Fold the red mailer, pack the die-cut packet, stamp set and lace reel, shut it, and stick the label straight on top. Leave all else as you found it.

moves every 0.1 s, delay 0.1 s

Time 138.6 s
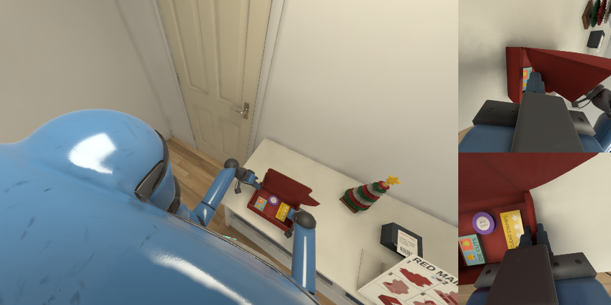C554 R583717303521592532584499446013e546654209 L537700337566573482558435451000e462654277

L494499495508496510500
L494499492513496511500
L494499493514495511508
L494499494513495510500
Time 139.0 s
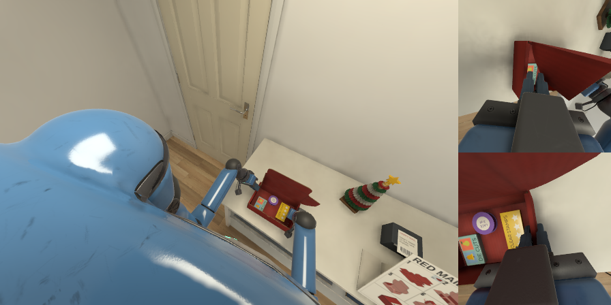C554 R583717303521592532584499446013e546654209 L534700335556583491569448450007e459654272

L494498494513495510508
L494498494513495511500
L494499494513495511511
L494499494513496511500
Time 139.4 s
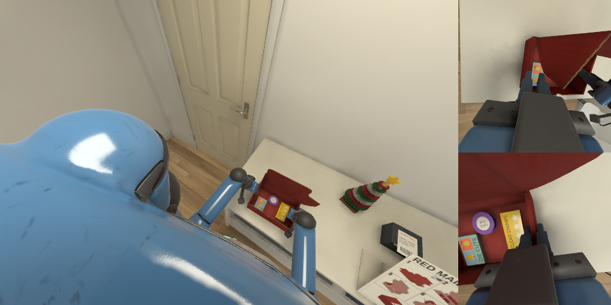C554 R583717303521592532584499446013e546654209 L530699331539591515581474447019e451653265

L495501493512496511515
L500508492508496511500
L504515492504497511500
L504512496502498507500
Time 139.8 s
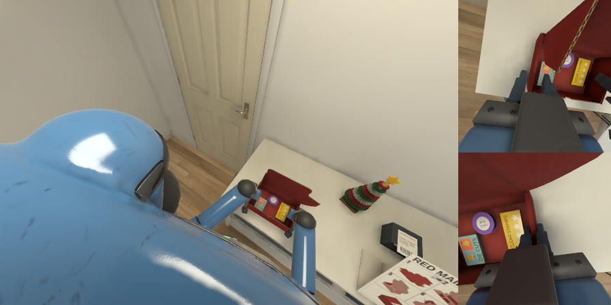C554 R583717304521592532584499446013e546654210 L529700328525592530586494449034e449653266

L502504499
hold
hold
R500503499499499500517 L501509503500503500500
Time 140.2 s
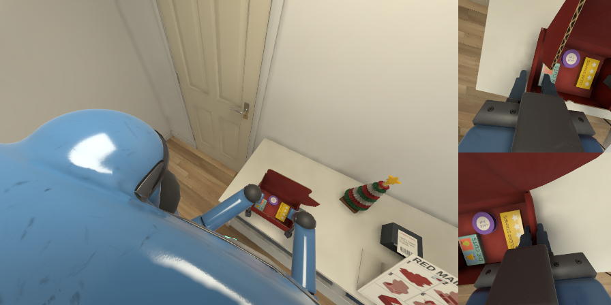C554 R583717303521592532584499446013e546654209 L529703327518593533587500451034e450654268

R500501499 L502517506500506500500
L503522508500505500500
L504524509
L504522507
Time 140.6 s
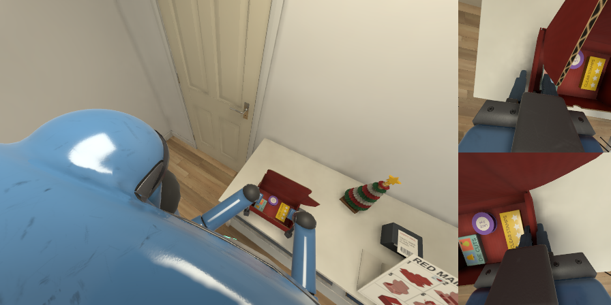C554 R583717303521593531584499446021e546654209 L530711329520593531584500446034e452654268

L503516505
L502508503
R499496499 L501502500500500500466
R495476492
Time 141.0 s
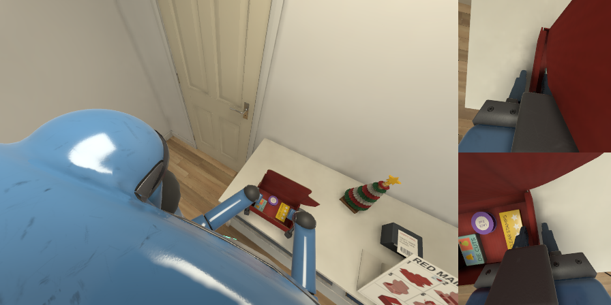C554 R583717303521593531585499447030e546654209 L531716331520593531584500446034e453654269

R493457484500500502493
R505460477499499508500
R522475472498498516483 L499500500
R536491472497498521500
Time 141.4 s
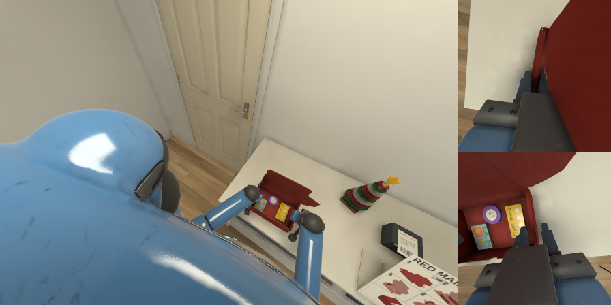C554 R582703297516594531585503447025e544654204 L532716331520593531584500446014e453654269

R544502476497498524494
R546505487497498525500
R545501501497498524495
R534495524497498518500
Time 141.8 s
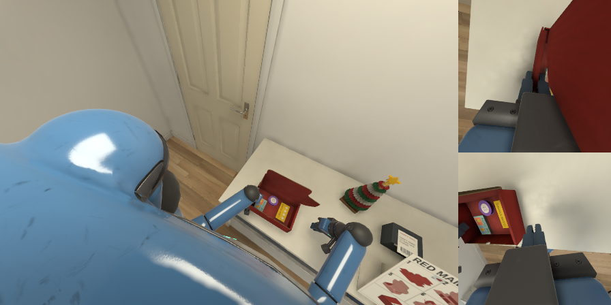C554 R599702287482594527581530449005e553654216 L531716331520593531584500446013e453654269

R521491545498499511500
R508493556498500509500 L499503500
R499497556497501511500 L499505500
R491503544497501513500 L499506500
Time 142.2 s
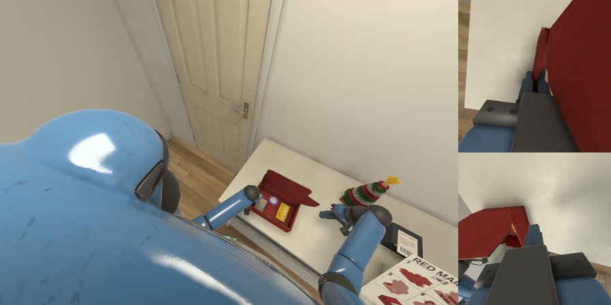C554 R610700303460589524573546449000e574645235 L531716331520593532584500446013e453654269

R484509529497501513500
R481512521496502514500
R484510516496502512500
R491505508498501506500
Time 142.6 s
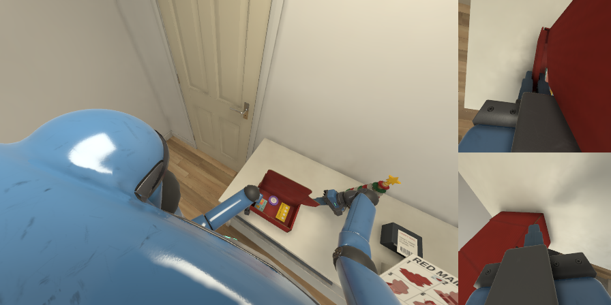C554 R604703318443580520561557445000e585634251 L532716332520593532584500446013e453654269

R497502502
hold
hold
hold
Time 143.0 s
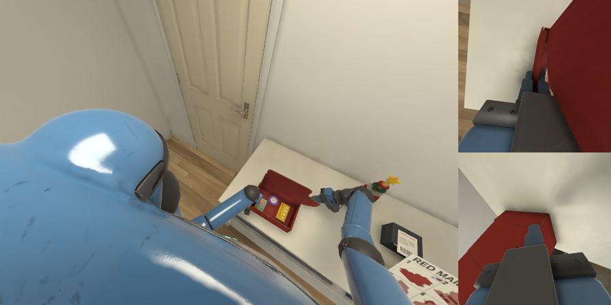C554 R602704320439577519558559444000e588630254 L532716332521593532584500446013e454654269

hold
R500501502
hold
hold
R500500501
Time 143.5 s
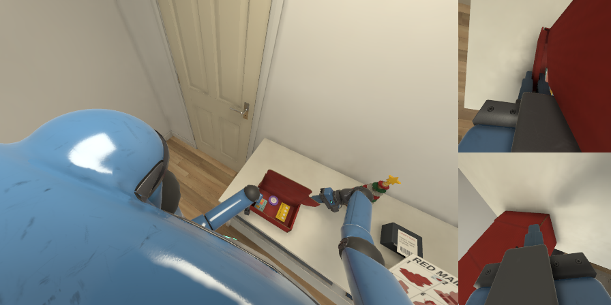C554 R601704321439577519558559444000e588630255 L532716332521593532584500446013e454654269

hold
R500501501500500500510
R498500495500499500506
R495500487500498501500
R493502481
R493504481
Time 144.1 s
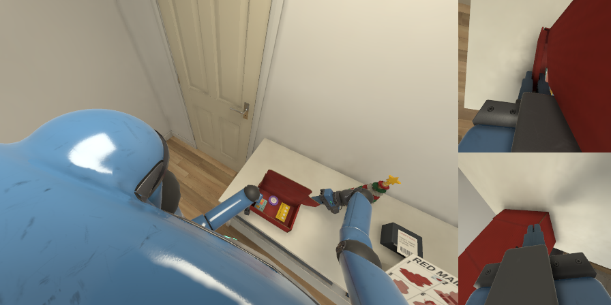C554 R600704318438577518558560445009e586633252 L532716332521593532584500446013e453654269

R491504484504501499500
R487502486509503498500 L499506500
R483500489513503496500
R481498493515501494500
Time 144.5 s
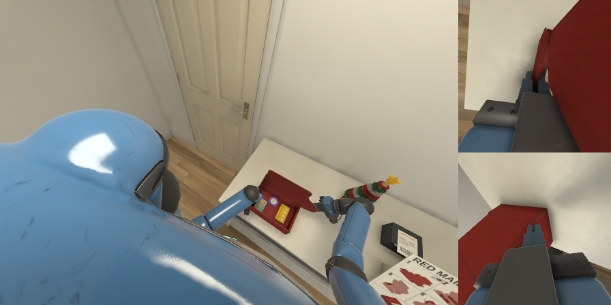C554 R596705310441576527559563449002e573645237 L532716332521592532583500444014e453654269

R477497493515500493500
R473497492515500493500
R477499495513499493500
R483500502511498493500
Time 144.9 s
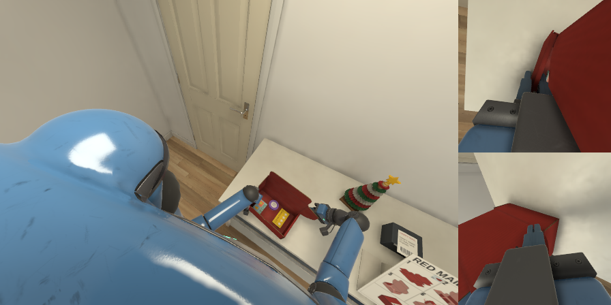C554 R588703307450575543565566461000e562651225 L531717331522592531582500443018e453654269

R485501508511498493500
R483502510512498494500
R487503511510500492500
R490504513508502488500
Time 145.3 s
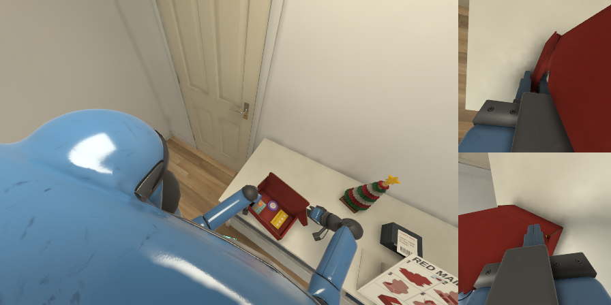C554 R584702309458572555574562475001e554653218 L531717331523592531582499443020e452654269

R492504513507502486500
R491505514506502486500
R486504521505504483500
R479503529504506480500
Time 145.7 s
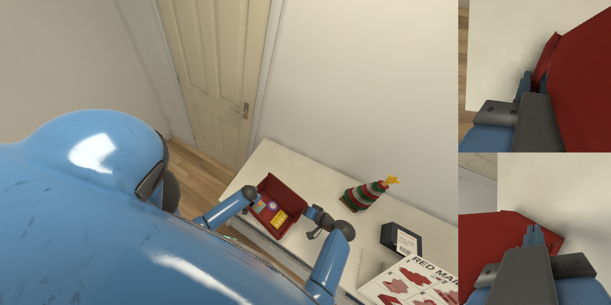C553 R583701313468570563581555480002e550654216 L530717332523592532582499443020e452654269

R478506530501507480500
R500503502499500500500 L500500502499500500500
R502503503 L500500502
hold
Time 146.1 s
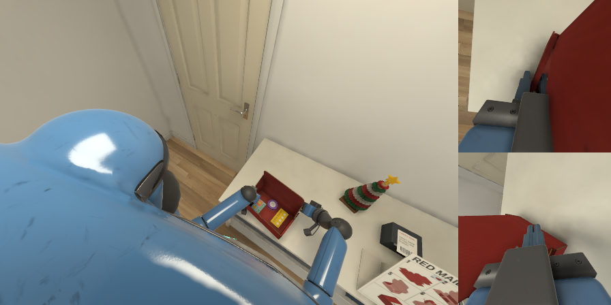C554 R582697316469567567583553485002e551654215 L530717333524591534581500442019e451654267

hold
hold
hold
R506500493498502499495
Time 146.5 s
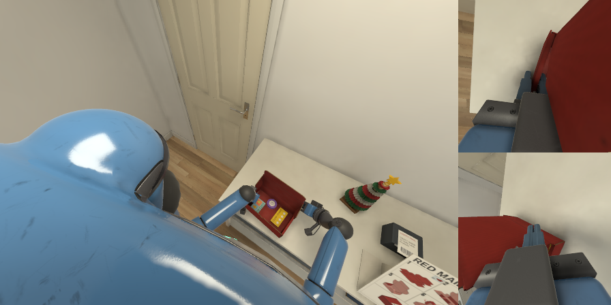C554 R583697317472568567585551484002e550654214 L529717333524591533581500442017e450654267

R514499484496503501500
R517499480493503504500
R516500479490503508500
R514501478489503510500
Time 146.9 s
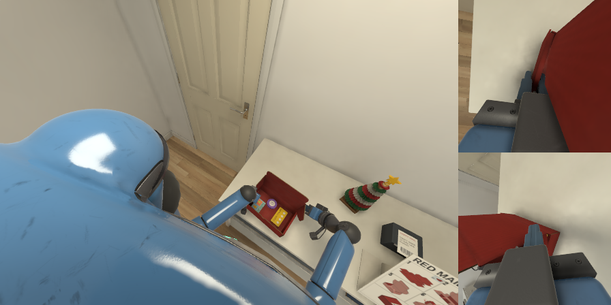C554 R587696311471571564582553479000e551654214 L530717332524591533581500442016e451654267

R511503478488503510500
R507505478488503511500
R505506478488503511500 L499501500499499500500
R504507478488503511500
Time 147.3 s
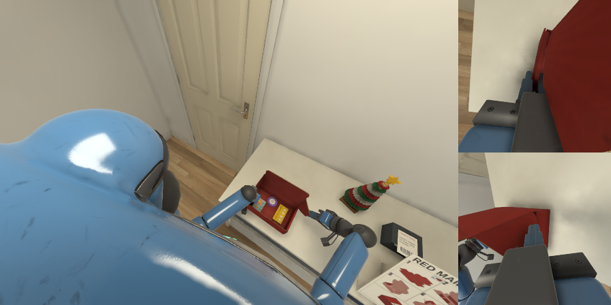C554 R592697301462576553572560465000e555653217 L530717333523591533582501443014e451654267

R504506479489503510500
R502503487 L500500500
R500501496498500502500
hold
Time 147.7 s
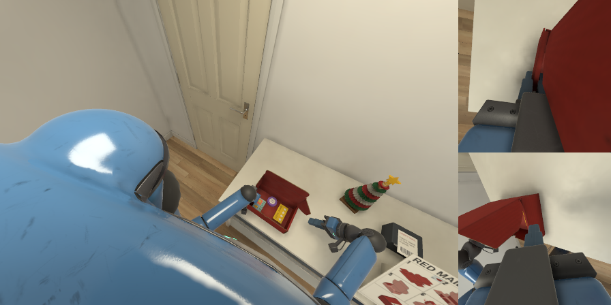C554 R594700293453577544562564454000e558653218 L529717333523592533582500443013e451654267

hold
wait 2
R500500499
R501499498
hold
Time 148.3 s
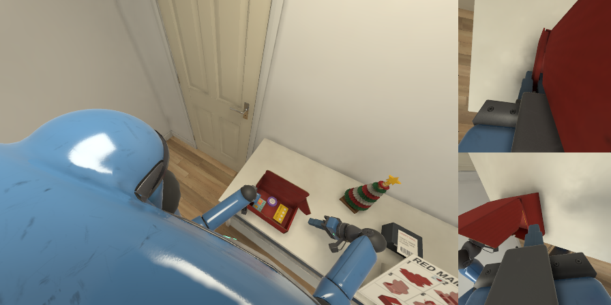C554 R593700293453577543561564454000e558653218 L530717333523592533582500443013e451654267

R500500500
hold
hold
R502497504509491494510 L500503500
R504493508517482489517 L500504500
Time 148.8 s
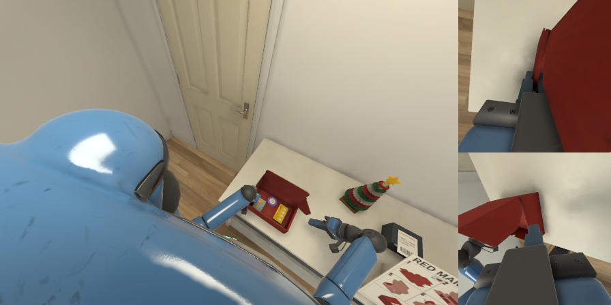C554 R594700293453577544563564456000e558653218 L530717333523592533582500443013e451654267

R505492509520479487500 L499504500
R506492509520479487526
R506492509520479487500
R505492510520479487523
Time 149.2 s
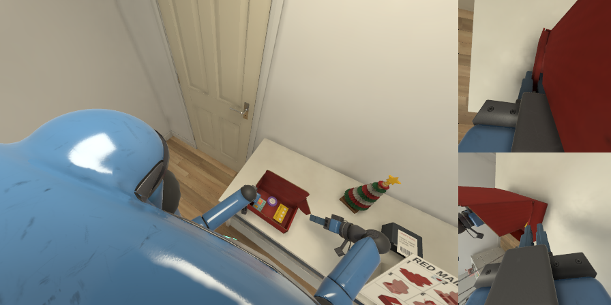C554 R596696297452571552584554504026e560652219 L530717333523592533582500443013e452654268

R504492509520479487500
R504492508520479487508
R505492508520479487500
R504492508520479487509
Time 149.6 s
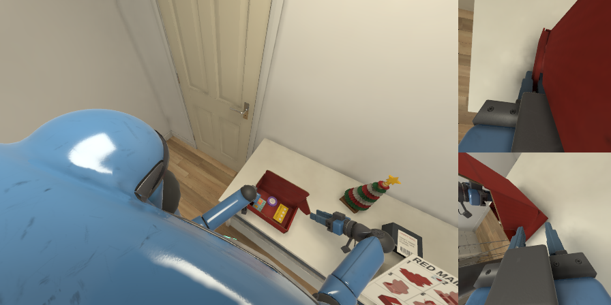C554 R598692300448565556585533540043e563652221 L530717333523592533582500443013e452654268

R504491509520479487500
R504492508520479487508
R504492508520478487500
R502493508519480488500
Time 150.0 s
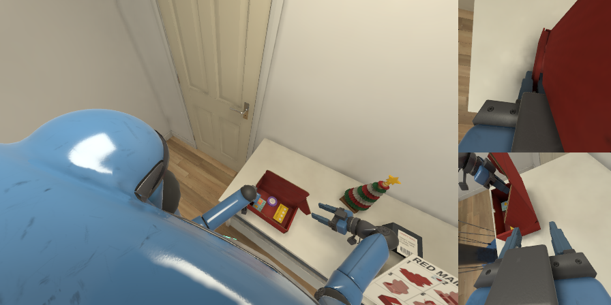C554 R600689304442558557570500571060e568650224 L530717333523592533582500443013e452654268

R494495511512488492500
R484498514
R479501511
R478501507
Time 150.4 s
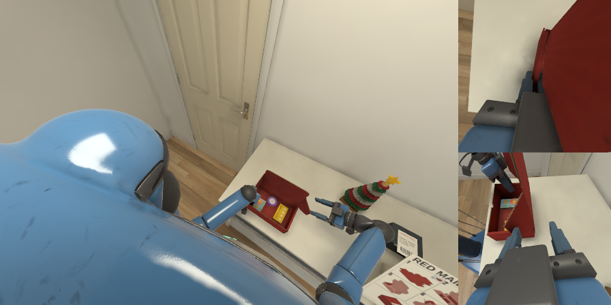C554 R595687308439555556558483580060e569649227 L530717333523592533582500443013e451654268

R479502505
R480501507500500500484
R478501509
R478501511500500501464
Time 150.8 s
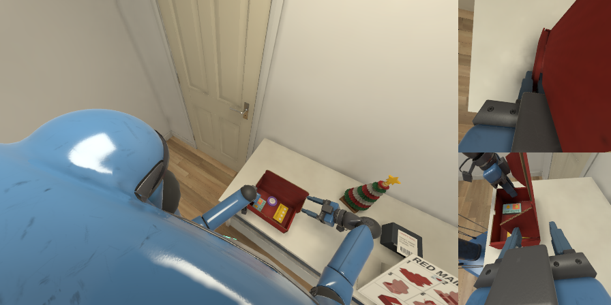C554 R586688311439556556558483580060e564651225 L530717333523592533582500443013e451654268

R482501512
R487500512500500500460
R493499511500500500464
R495501510
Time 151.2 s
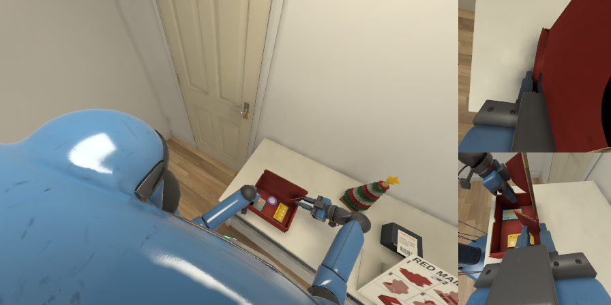C554 R581687316439555557558482580017e561651225 L529717333523591533582500443013e452654268

hold
hold
hold
hold
hold
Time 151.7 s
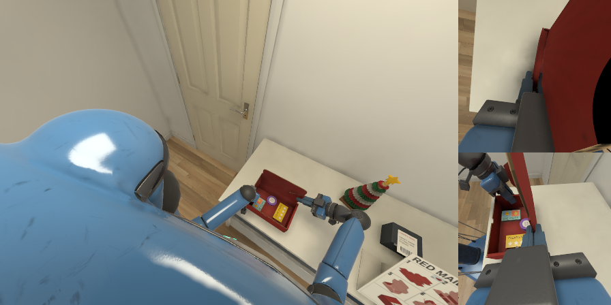C554 R581686317438555556557483580006e562651227 L529717333523591534582500443013e451654268

R493505503
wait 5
R493505503499501500538
hold
hold
hold
hold
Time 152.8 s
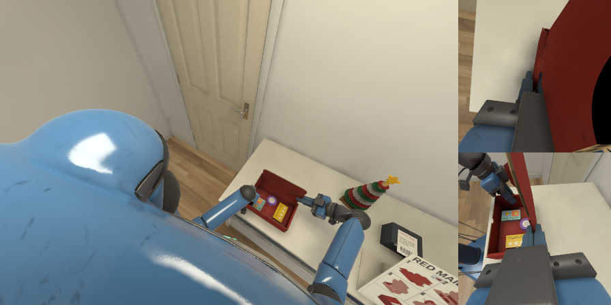C554 R580686317438555556557483580010e562651227 L529717333523591534582500443013e451654268

hold
hold
hold
R499502500
R503503492
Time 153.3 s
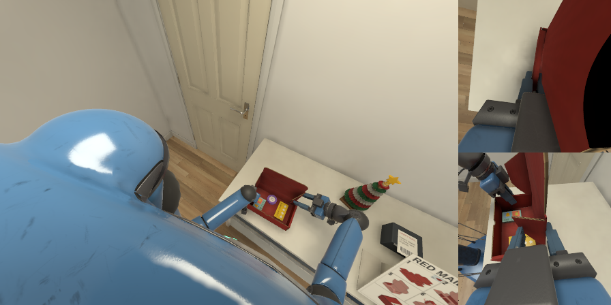C554 R580687318439555557558483579044e562651226 L529717333522591534583500445014e452654268

R510503484500499500504 L502504499499502501516
R518502479 L501502499
R522497480499500500510 L500499499
R516476487497501497500 L500499500
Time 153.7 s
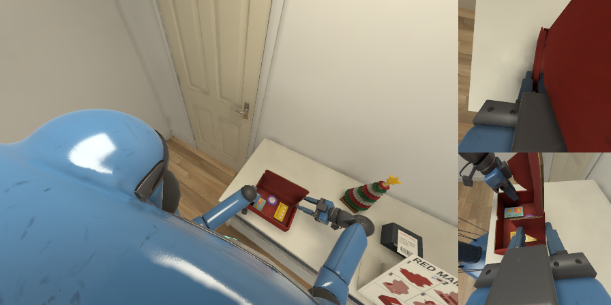C554 R584688311438555556558483580044e562652223 L530717333522592533583500444013e452654268

R506454493496501494510
R498444496496502492500
R493443499498502490507
R484447505502502487500
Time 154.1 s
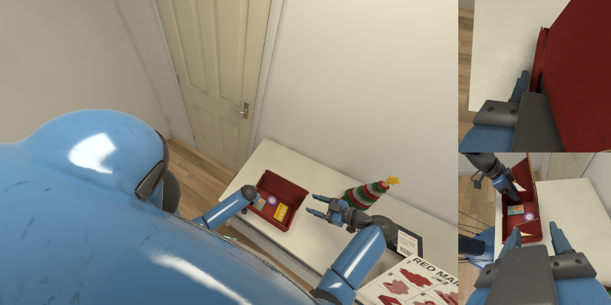C554 R587671307444562555558482579060e562652223 L529716333522592533583500444030e451654268

R474454511505503485504 L500497499
R463468517507504484500 L497483494500500499500
R455482523508503485505 L493470489500501498490
R451494527508502486500 L493471491500503494500
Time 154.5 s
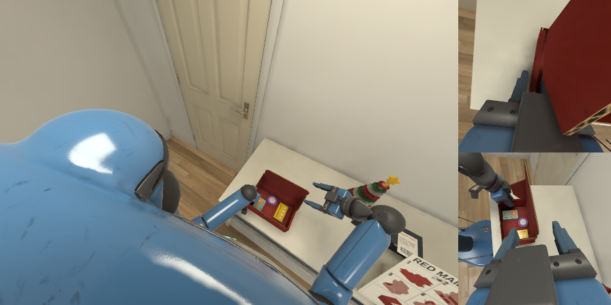C554 R577652311462570561556465575071e556652222 L529713331522592533583500444030e450653266

R450502529508502488500 L496478497500505489480
R450506530507503488500 L500487502500506487500
R455507528506502489500 L502492505501506487479
R473504518504501494500 L503495505501506487500
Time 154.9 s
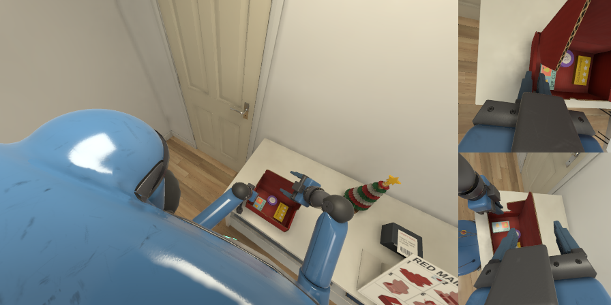C554 R556652324479569569550446568076e549654218 L528703330537588531578489438009e445652261

R491502506502500498500 L503495505500506487500
R500501500501500500500 L502497503500503492500
hold
L500500499
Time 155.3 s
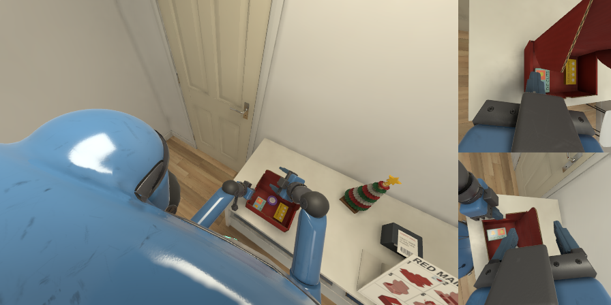C554 R548653328484567572547441565076e547654217 L528701332554580528570476433000e444651255

hold
hold
hold
hold
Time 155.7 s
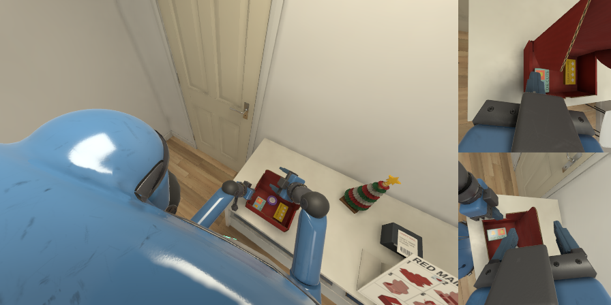C554 R548653328484567572547441565076e547654217 L528701332554580528570476433000e444651255

R500500500 L501500499
hold
hold
hold
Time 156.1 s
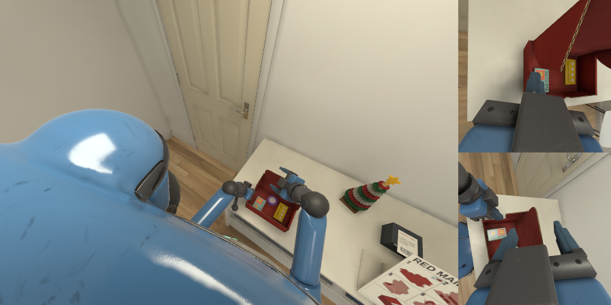C554 R548653328483567572547441565076e547654218 L528701331554580528570476433000e444651255

R505511509500498500500 L497509502501500499500
R511523518500497500474 L496518503502500498500
R513527520 L497520502
R511524516 L499517501
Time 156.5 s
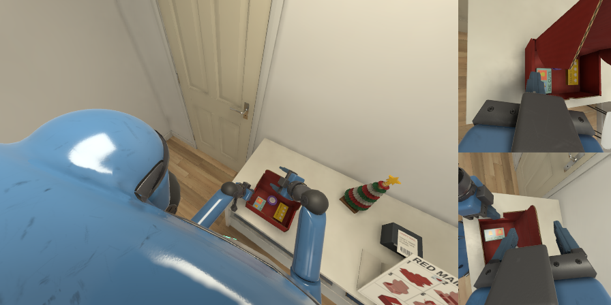C554 R551658332482567572546441567076e548654220 L528705332555578529570476432000e444651255

R506515509 L500509500
L499509498
hold
R501500501500500500460
